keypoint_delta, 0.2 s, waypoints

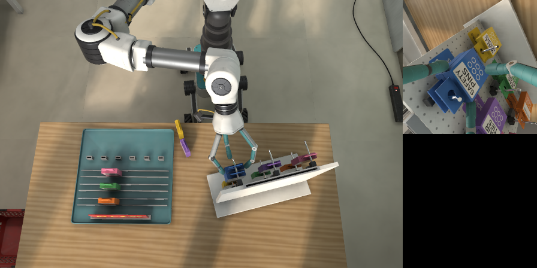R 94 885 183, 14 84 -53, 75 26 61, 60, tips 0 -40 199, 26 15 198, -34 21 199. Base. Camera 1139, 0 95 30, 100 0 0

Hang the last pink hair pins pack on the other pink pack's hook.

R500500499490497492510504508t500495500i510506501m496502500 B500500500
